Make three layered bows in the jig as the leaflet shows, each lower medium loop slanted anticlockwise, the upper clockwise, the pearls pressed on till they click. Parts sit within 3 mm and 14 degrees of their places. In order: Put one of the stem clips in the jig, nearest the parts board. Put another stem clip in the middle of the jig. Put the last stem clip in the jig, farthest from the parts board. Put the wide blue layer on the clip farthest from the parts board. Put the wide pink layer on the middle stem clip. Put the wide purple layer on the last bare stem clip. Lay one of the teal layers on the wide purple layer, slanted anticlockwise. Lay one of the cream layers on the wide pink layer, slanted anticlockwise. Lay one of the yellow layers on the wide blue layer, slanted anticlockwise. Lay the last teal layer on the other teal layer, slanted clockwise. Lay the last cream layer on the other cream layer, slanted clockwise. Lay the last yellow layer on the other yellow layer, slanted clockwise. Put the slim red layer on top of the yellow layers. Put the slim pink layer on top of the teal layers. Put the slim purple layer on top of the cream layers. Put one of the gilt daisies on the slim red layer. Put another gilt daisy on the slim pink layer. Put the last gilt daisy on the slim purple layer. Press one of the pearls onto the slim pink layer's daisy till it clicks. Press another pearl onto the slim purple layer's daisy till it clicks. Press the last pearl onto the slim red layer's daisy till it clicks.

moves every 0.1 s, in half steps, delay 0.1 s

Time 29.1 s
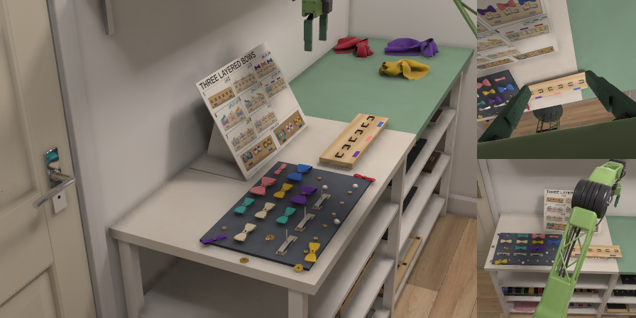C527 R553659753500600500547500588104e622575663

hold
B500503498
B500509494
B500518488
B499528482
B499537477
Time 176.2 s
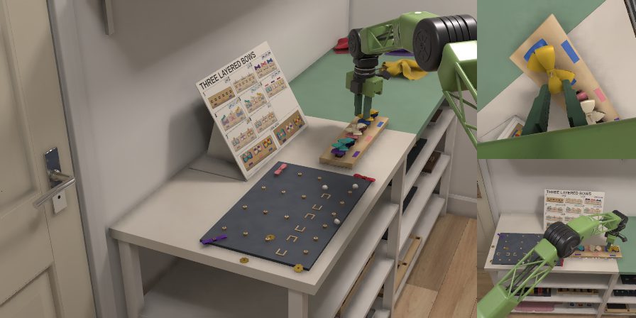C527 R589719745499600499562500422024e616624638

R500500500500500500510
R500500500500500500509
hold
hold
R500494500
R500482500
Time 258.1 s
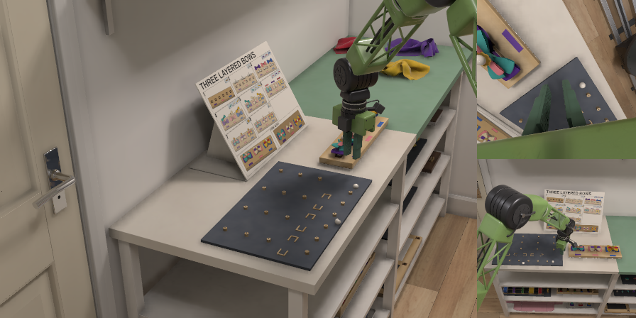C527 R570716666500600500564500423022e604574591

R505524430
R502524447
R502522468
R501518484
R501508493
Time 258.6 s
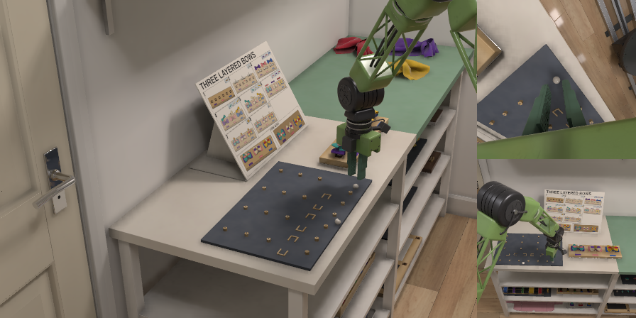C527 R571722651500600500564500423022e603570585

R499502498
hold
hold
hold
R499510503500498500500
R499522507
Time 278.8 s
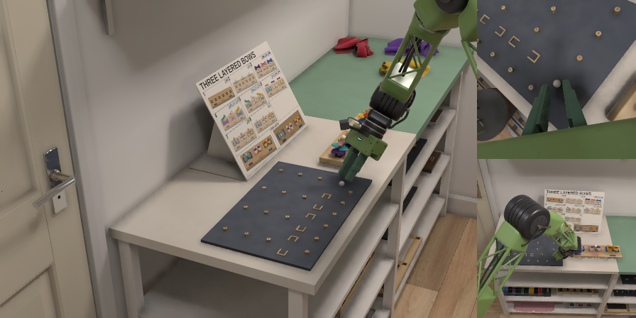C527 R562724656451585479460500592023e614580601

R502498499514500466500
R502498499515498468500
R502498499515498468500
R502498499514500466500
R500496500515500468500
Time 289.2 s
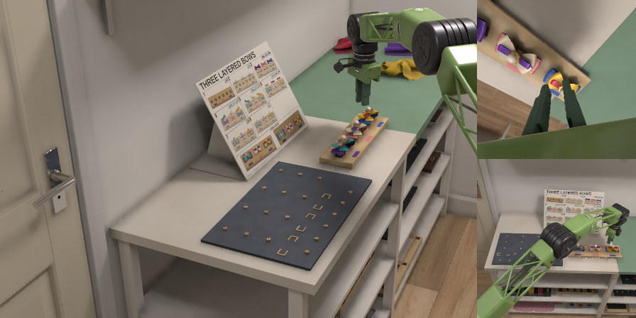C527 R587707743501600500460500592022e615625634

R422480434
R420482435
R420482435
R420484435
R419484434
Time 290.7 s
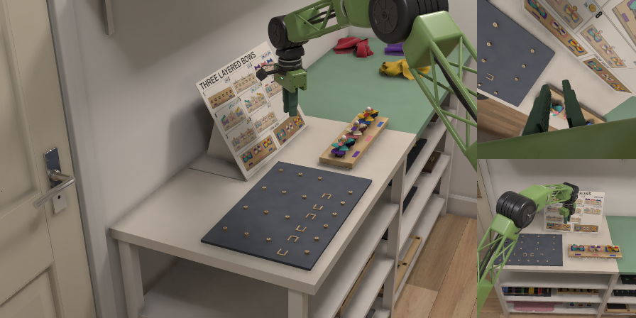C527 R530694697501600500460500592022e584595602

hold
hold
hold
hold
hold
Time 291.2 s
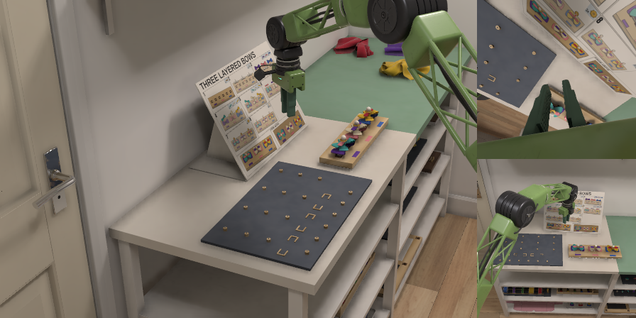C527 R529694696501600500460500592022e583594601

hold
hold
hold
hold
hold
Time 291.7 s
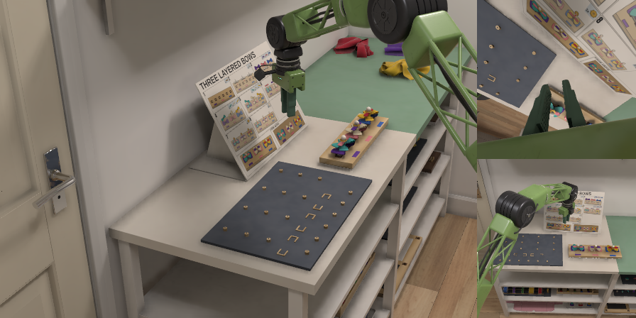C527 R529694696501600500460500592022e583594601

done
